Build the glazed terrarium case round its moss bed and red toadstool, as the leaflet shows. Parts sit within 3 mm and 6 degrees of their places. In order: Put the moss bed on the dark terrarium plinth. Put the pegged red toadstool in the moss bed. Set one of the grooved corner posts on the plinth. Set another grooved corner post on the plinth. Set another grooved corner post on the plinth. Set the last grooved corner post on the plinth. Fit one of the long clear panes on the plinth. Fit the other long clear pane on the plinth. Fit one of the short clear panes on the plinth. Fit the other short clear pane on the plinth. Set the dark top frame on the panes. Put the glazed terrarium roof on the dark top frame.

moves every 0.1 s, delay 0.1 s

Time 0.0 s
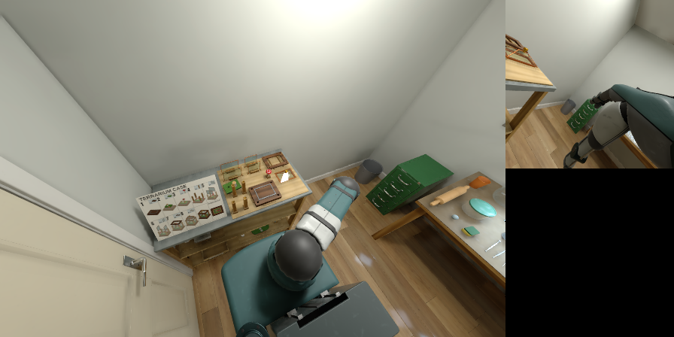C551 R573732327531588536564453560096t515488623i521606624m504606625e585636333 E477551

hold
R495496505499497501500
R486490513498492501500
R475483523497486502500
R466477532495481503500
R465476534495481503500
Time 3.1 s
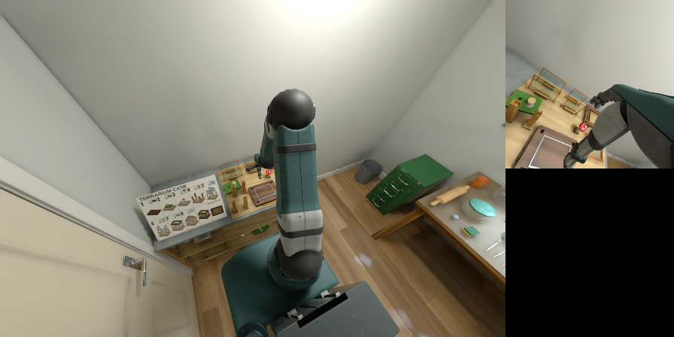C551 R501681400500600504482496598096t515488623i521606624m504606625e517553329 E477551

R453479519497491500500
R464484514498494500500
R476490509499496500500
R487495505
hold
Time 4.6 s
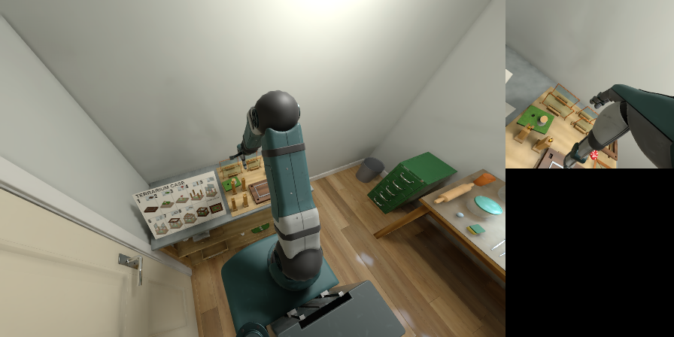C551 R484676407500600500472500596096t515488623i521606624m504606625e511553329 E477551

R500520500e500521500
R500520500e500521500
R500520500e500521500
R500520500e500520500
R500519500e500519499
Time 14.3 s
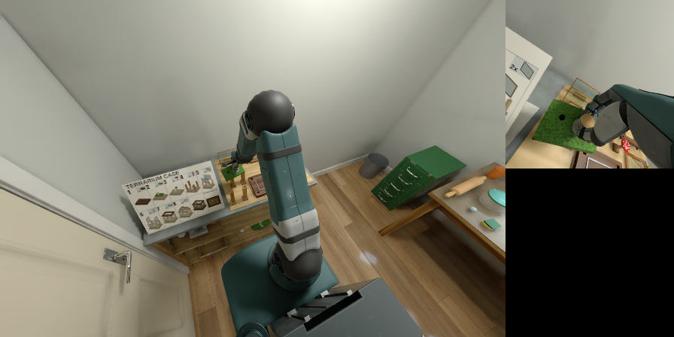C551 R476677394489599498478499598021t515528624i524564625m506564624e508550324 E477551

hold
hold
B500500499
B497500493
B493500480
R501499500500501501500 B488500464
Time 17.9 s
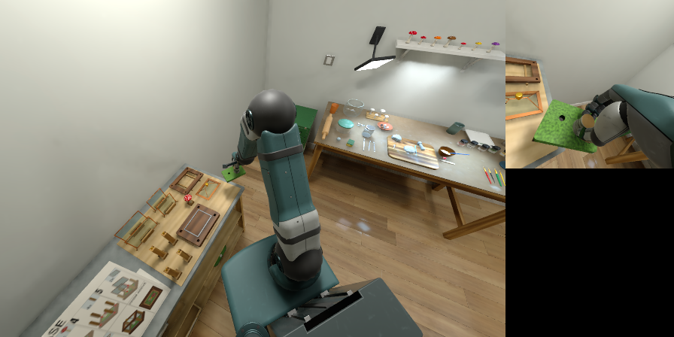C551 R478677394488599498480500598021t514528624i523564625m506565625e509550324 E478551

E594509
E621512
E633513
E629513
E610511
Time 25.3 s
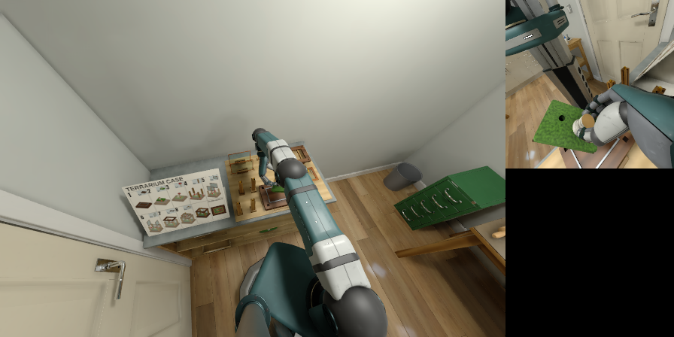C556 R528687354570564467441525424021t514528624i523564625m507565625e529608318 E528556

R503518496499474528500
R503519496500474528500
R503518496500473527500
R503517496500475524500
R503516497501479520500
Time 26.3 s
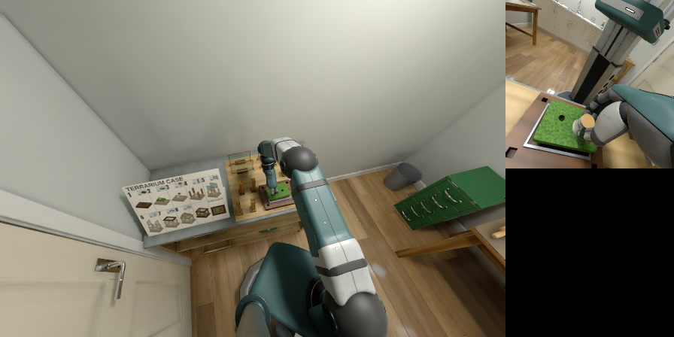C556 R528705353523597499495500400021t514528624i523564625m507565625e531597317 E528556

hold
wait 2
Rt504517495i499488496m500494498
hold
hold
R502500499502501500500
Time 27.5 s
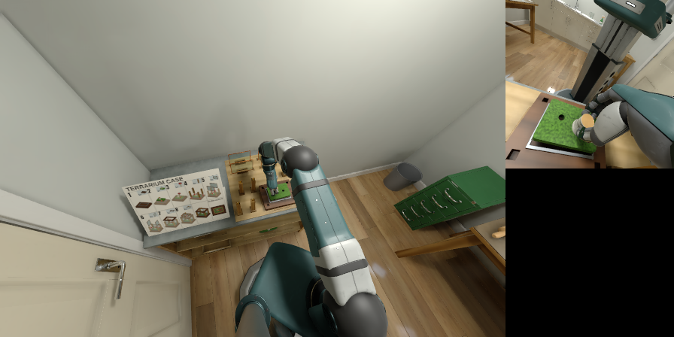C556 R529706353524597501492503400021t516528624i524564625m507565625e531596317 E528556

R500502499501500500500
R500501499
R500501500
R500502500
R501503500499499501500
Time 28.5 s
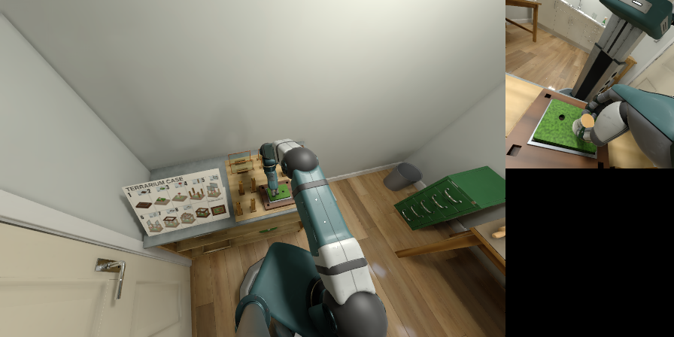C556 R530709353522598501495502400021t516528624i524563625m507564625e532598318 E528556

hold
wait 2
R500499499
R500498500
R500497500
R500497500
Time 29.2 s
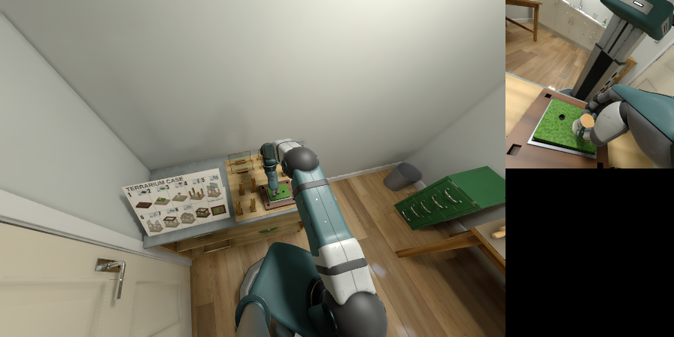C556 R530708353521598501495502400021t516528624i524564625m507564625e532597318 E528556

R499496499
R499496499
R499496500
R499497500
R500498500
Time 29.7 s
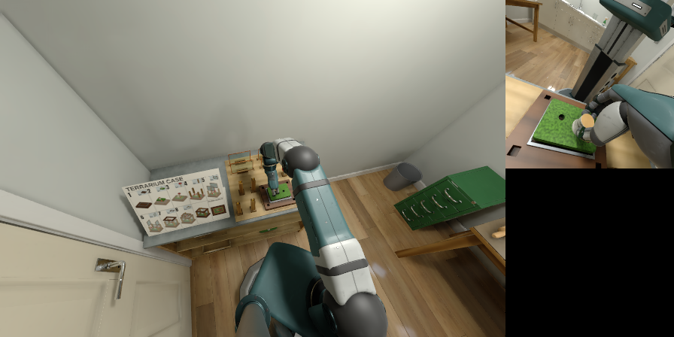C556 R530707353521598501495502400021t516528624i524563625m507564625e532596317 E528556

hold
R500499500
hold
hold
Rt501518495
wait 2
R499498499
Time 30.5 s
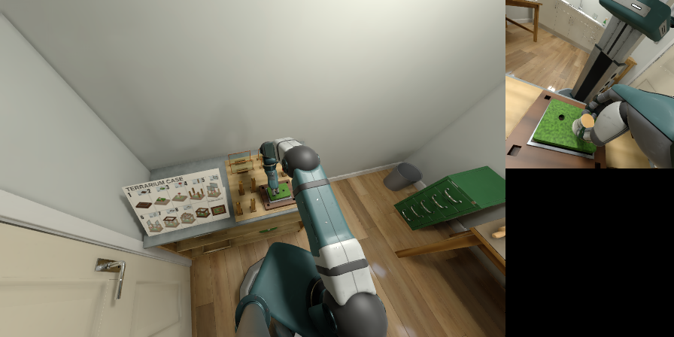C556 R530707353521598501495502400021t515528624i524563625m507565625e532596317 E528556

R498497499500501499500
hold
R500501500
R500503500
R500503499
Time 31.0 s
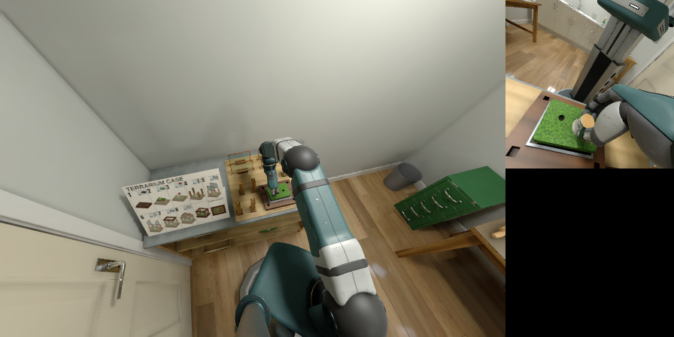C556 R530707353522598501494502400021t515528624i524563625m507565625e532596317 E528556

R500502499
R500502500
R500502500
R500502500
R501502500500499501500
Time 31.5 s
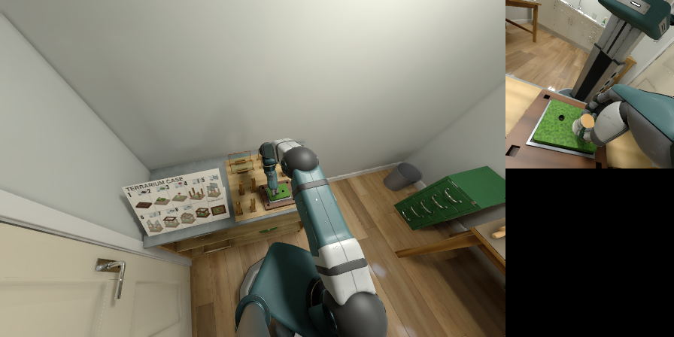C556 R530708353522598501494502400021t515528624i524563625m507564625e532597318 E528556

R501503500t503518495
R501503500500499501500
R501502500500498501500
hold
hold
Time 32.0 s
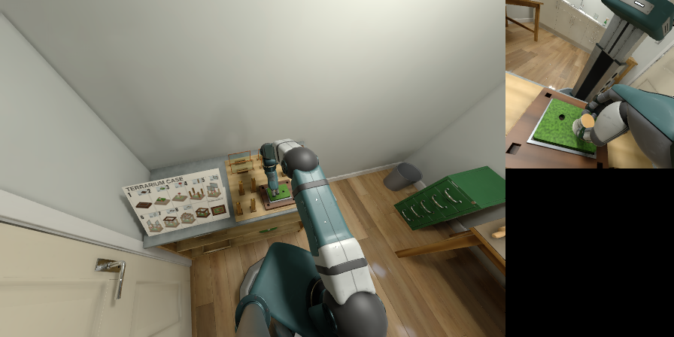C556 R530709354520598502497502400021t515528625i524563625m507564625e532598318 E528556

R501502500500500500500
hold
hold
R501500500
hold
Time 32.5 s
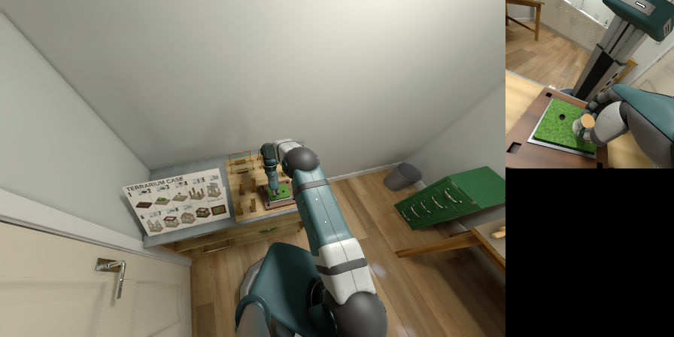C556 R531709354520598501496502400021t515528625i524563625m507564625e533598318 E528556

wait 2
Rt503516495i498490497
Rt501507499i499496499m500498500
Rt500499500i500501500m500501500
Rt500497500i500503500m500503500
Rt500496500i500505500m500505500
Rt501491500i500510500m500509500
Rt500493500m500509500
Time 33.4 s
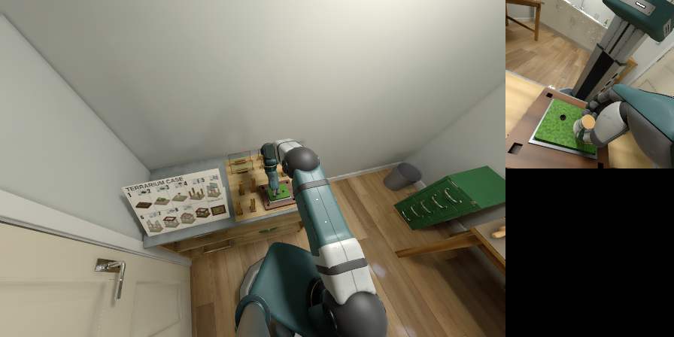C556 R531709354520598501496502400028t515524625i524567625m506568625e532598318 E528556

Rt500496500m500505500
Ri500502500m500501500
hold
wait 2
R500496500
R499490499
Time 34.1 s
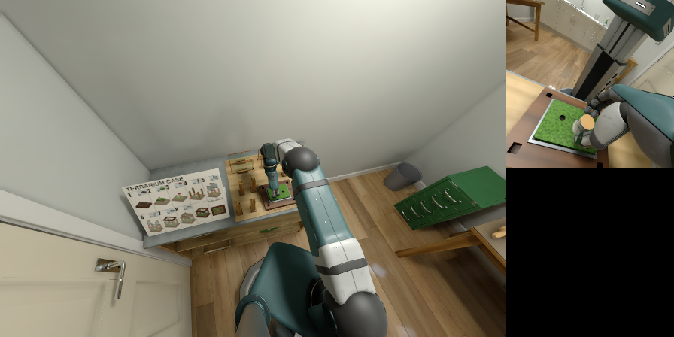C556 R531709354520598501496502400040t515519625i524574625m506574625e532597318 E528556

R499477499
R500469500501502499500t500495500i500505500m500505500
R503475506508512493500t500491500i500509500m500509500
R505487511516524488500
R506496515520532486500
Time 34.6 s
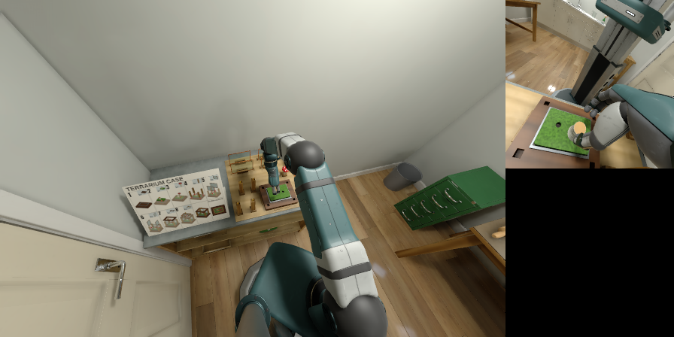C556 R532698356530595509480515403054t515512625i524582625m507582625e533586315 E528556

R506499516521536486500
R507501516521538488500
R507502517520539491500
R508501518520539493500
R508501517519540496500
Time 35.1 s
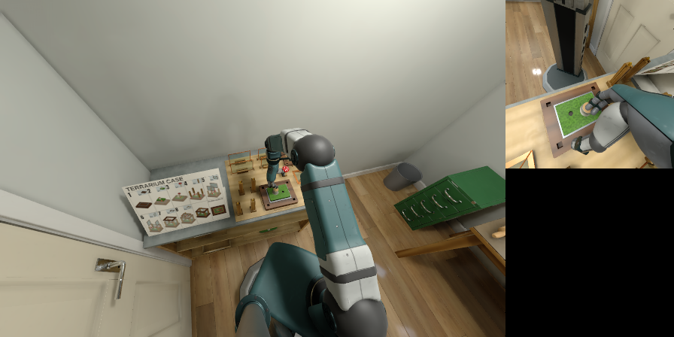C556 R535698364555583512436551442058t515510625i524583625m507583625e536580313 E528556

R508500518518540498500
R509500518517541500500
R509500517517541502500
R509500517517540504500
R510499517517540506500
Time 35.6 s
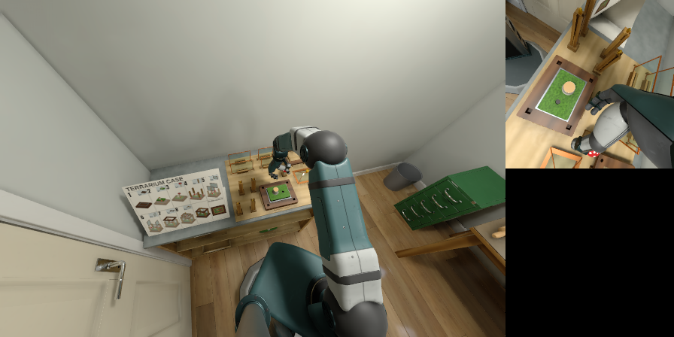C556 R540698373559581494421558518058t515510625i524583625m507583625e542576312 E528556

R510499517517540508500
R510499517517540510500
R510499516516540512500
R511499515516539514500
R511499515516537516500
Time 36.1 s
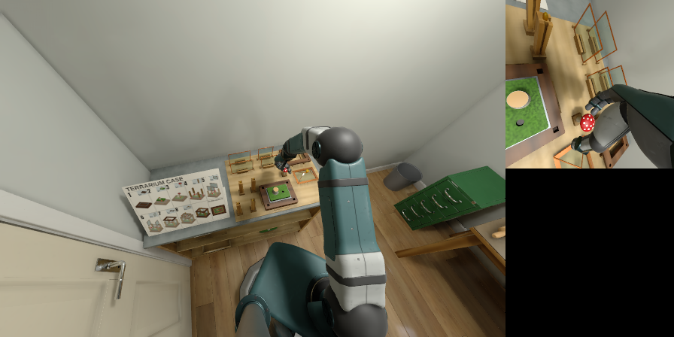C556 R544698382534593484452531582058t515510625i524583625m507583625e548572310 E528556

R511499514516535517500
R510501512515530517500
R508505509511522513500
R505509505507513508500
R502507502
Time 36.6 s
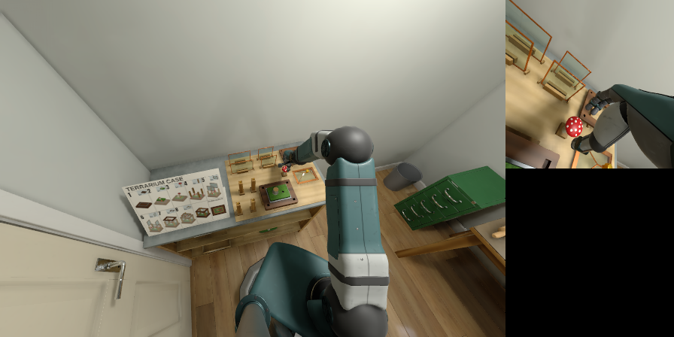C556 R548699389502600499498501600058t515510625i524583625m507583625e551574311 E528556

R501503500
R501500500500500500500
hold
hold
hold
R499511499
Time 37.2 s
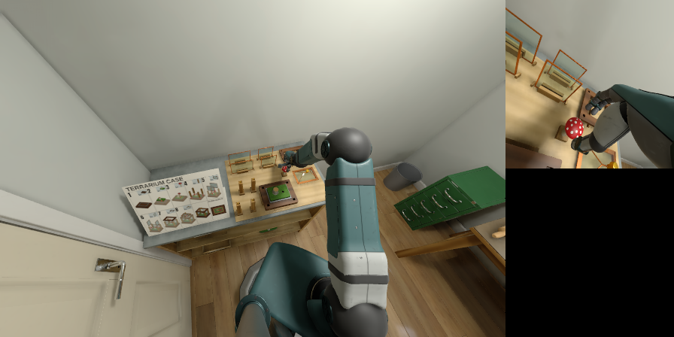C556 R548700389500600500501500600058t515510625i524583625m507583625e552574311 E528556

R499521499
R499522501
R499517501
R500509499
hold
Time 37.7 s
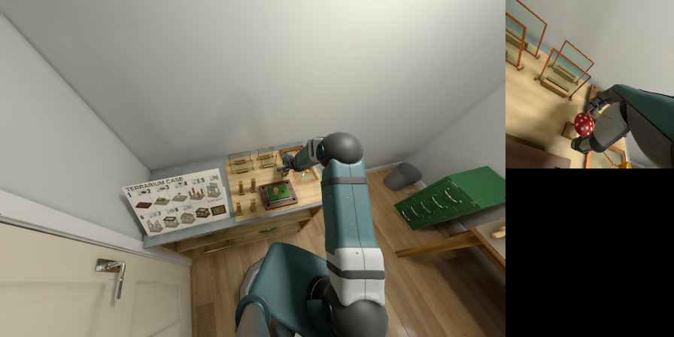C556 R548709389500600500500500600058t515510625i524583625m507583625e551581315 E528556

R500500500
Rt500506500i500495500m500495500
hold
Ri500495500m500495500
Rt500504500i500495500m500495500
Rt500504500i500495500m500495500
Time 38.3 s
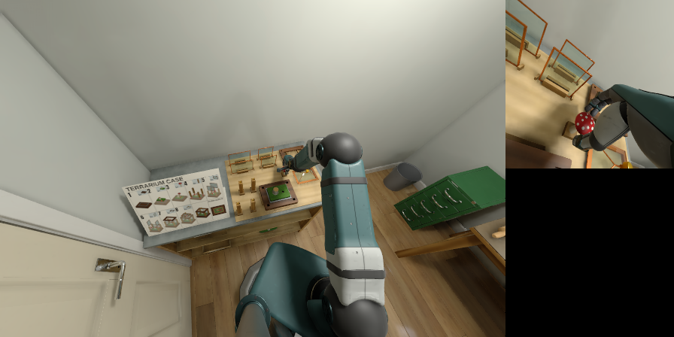C556 R548709389500600500500500600048t515515625i524578625m506578625e551581315 E528556

Ri500495500m500495500
Rt500504500i500495500m500495500
Rt500505500i500495500m500495500
Rt500500499i500495500m500495500
Rt500504499i500499500m500499500
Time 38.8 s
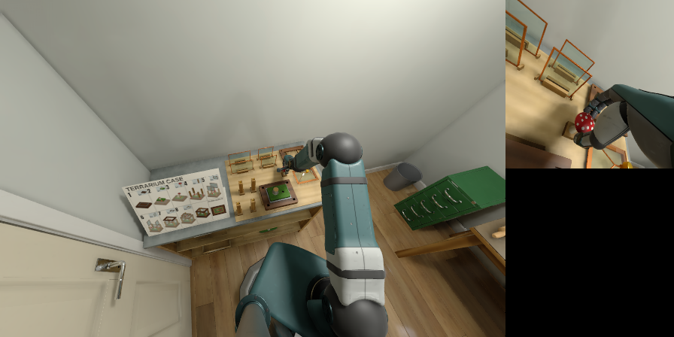C556 R548709389500600500500500600038t515518625i524572626m506572626e551581315 E528556

Rt500507498i499499499m500499499
hold
Rt501508499i499497499m500497499
Rt501506500
hold
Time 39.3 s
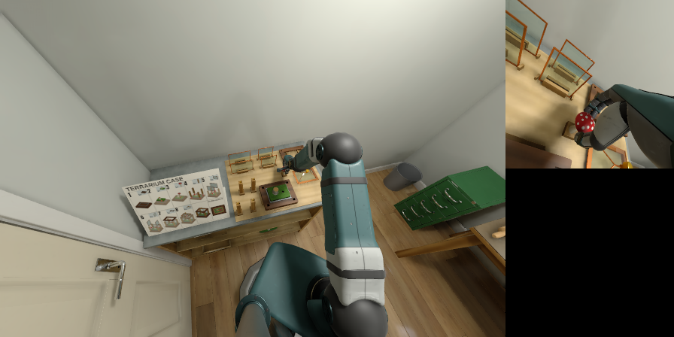C556 R548709389500600500500500600038t515520624i524572625m506572625e551581315 E528556

R500499500
R500495500
R500490500
R500484499
R500481495
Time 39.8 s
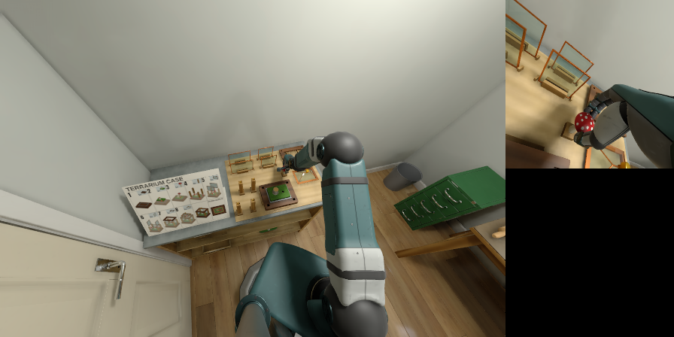C556 R548707389500600500500500600038t516519625i524572625m506572625e551578313 E528556

R496482479
R492484461500499500500
R490487449500498500500
R489488445
R490490448499498501500
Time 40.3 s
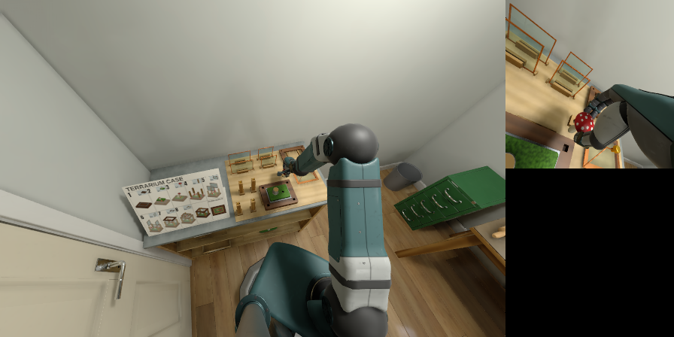C556 R545698372500600501499499600038t516519625i524572625m506572625e550564305 E528556

R491492454
R493500468t499506499i500497500
R496506482499499500500
R498506493
R499503498
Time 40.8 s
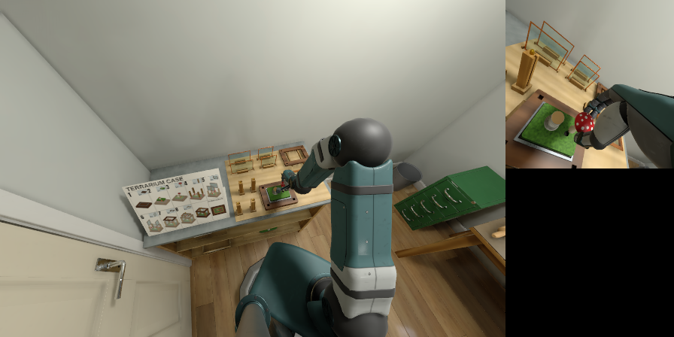C556 R541697354499600500496500600038t515519625i524572625m506572625e548560302 E528556

hold
hold
hold
hold
hold
R501502500
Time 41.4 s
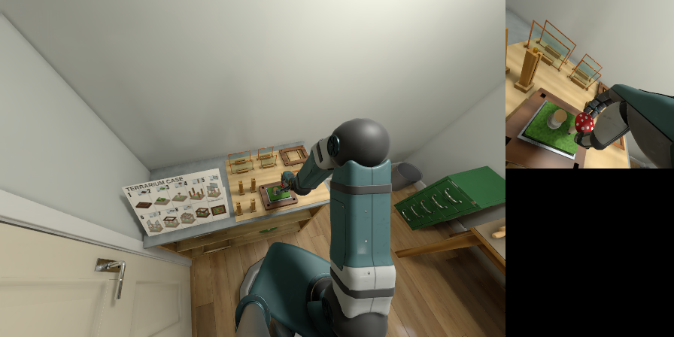C556 R541698354499600500496500600038t515519625i524572625m506572625e548560302 E528556

R501504500501501500500
R501504500
R501504500
R500503501500500500500
R500503500
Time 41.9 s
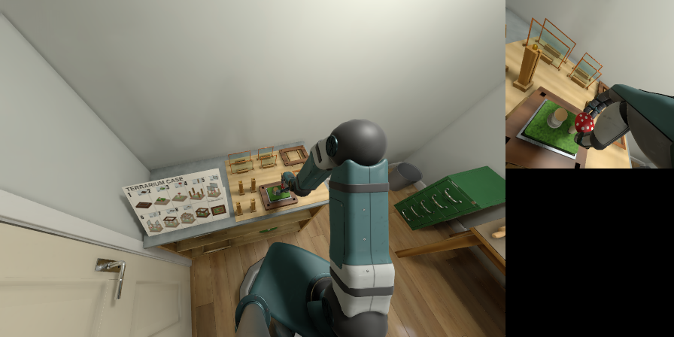C556 R541700354499600501497499600038t515519625i524572625m506572625e548562303 E528556

R500504500t501506499
R500504500
R500504500
R500504500
R500504500
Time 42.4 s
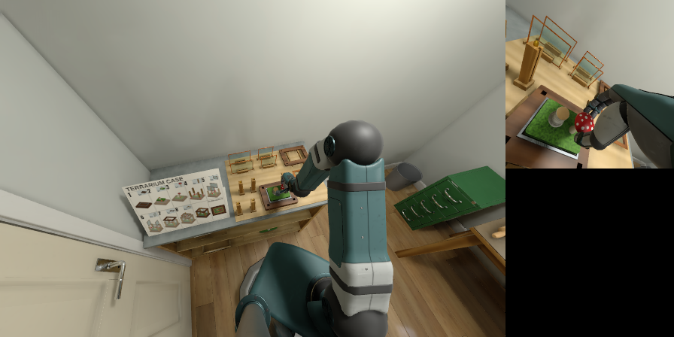C556 R541702354499600500497500600038t515519625i524572625m506572625e548564305 E528556

hold
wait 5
Rt500503500i500498500m500498500
Rt499500500i500499500m500499500
Rt500498500i500502500m500502500
Rt500496500i500505500m500505500
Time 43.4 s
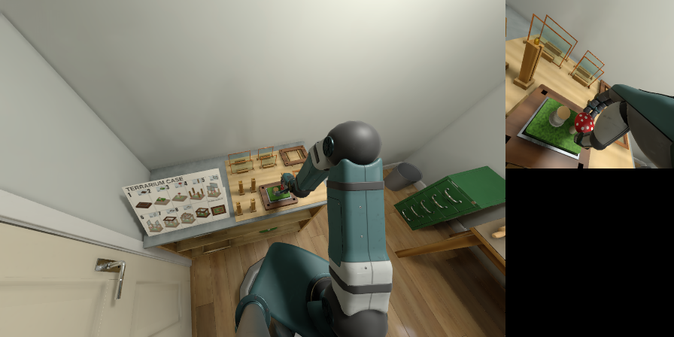C556 R541702354499600501497499600039t515518625i524572626m506572626e548564305 E528556

Rt500492500i500510500m500510500
Rt500494500i500508500
Rt500497500m500505500
Ri500501500
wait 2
R500496500
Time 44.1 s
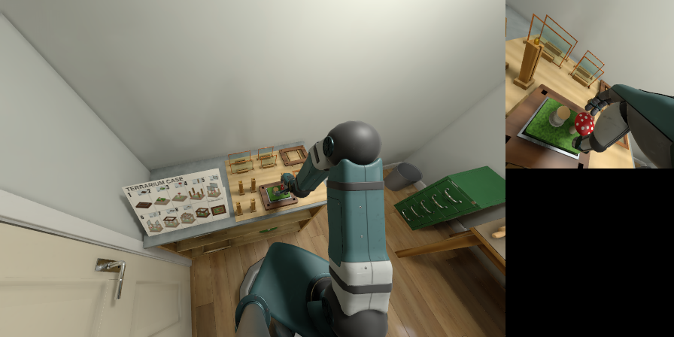C556 R541702354499600501497499600054t515512625i524581626m507582626e548564305 E528556

R500491500
R500485500
R500483499
R500489499
hold
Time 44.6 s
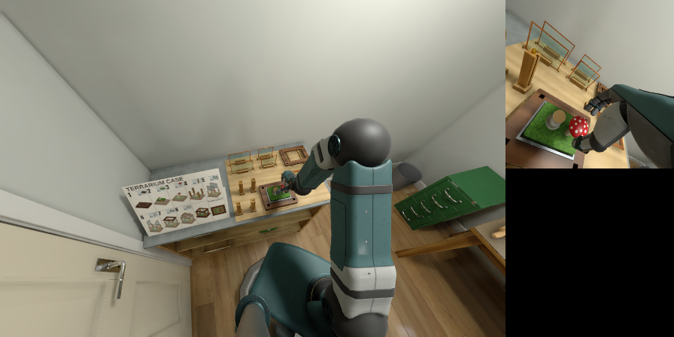C556 R541696354499600501497499600054t515512625i524581626m507582626e548559301 E528556

hold
hold
Rt501497500i499504500m499495498
R501499500t500490501i496512501m498481489
Rt500482500i494519500m499468471
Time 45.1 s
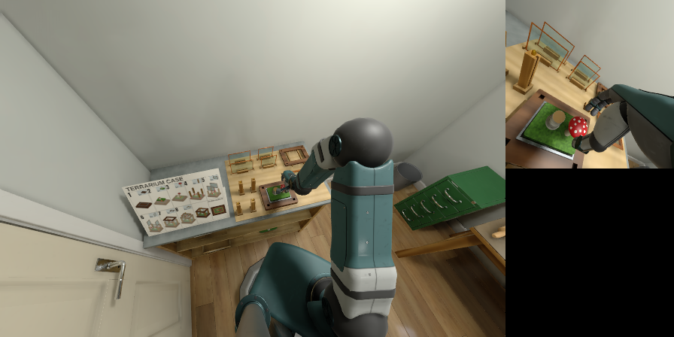C556 R541696354499600501497499600056t515509625i523586626m506575623e548559301 E528556

R500500500t500479499i494517499m500468457
Rt500485498i494512497m502482463
Rm501493477
Rt500497499i498503499
Rm500499496
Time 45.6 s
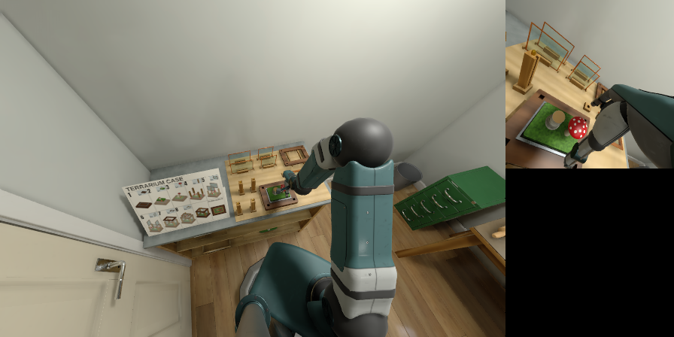C556 R541696354499600501497499600070t515489623i515603624m506544577e548559301 E528556

Rt500505501i500496501
R491497503496498500500t500516501i500489501
R479492506490496500500i500487501m500500499
R464487509484494500500t500513500i500488500
R452484512479492499500t500512500i500488500
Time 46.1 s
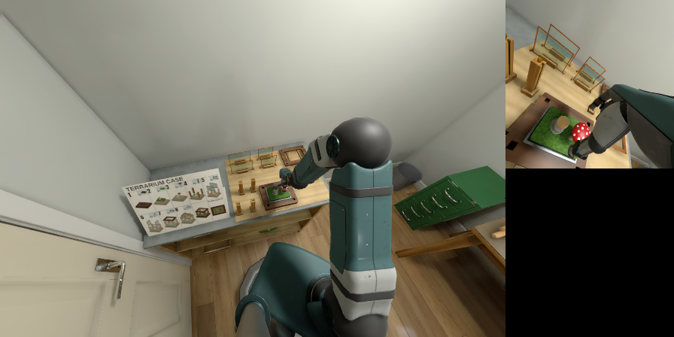C556 R533693356499599487492513599049t515504624i515591625m506544574e544557299 E528556

R444482514477491497500t500513500i500488500
R442481514476491496500t500507500i500488500
R444482512477493495500t500504500i500495500
R449485510478494494500t500502500i500496500
R463493507484495495500
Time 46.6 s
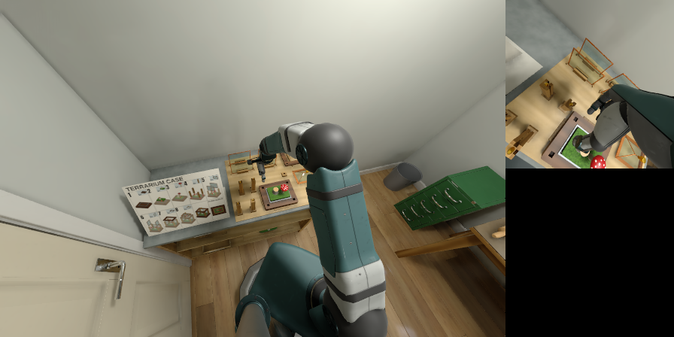C556 R505684362511585449481552583031t515514624i515578625m506544574e530565302 E528556

R477501504491497497500t500498500i500499500
R490504502496499499500t500504499i500494499m500500499
Rt500502500i500499500m501500500
Rt500505500i500496500m500500499
Rt500501500i500502500m500500501
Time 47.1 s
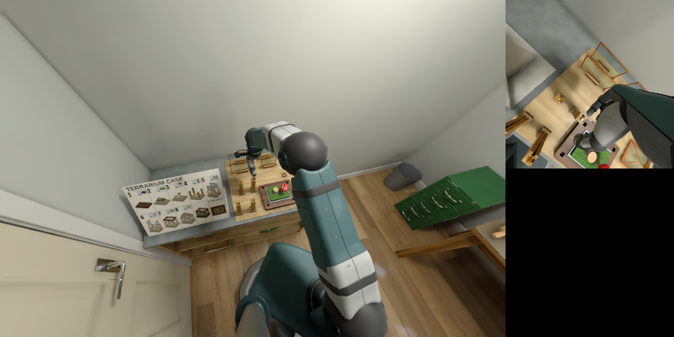C556 R499684362515580442480560577025t515518624i515574625m506544574e525571305 E528556

Ri500502500
Rt500499500
hold
hold
R500511500
R500522500
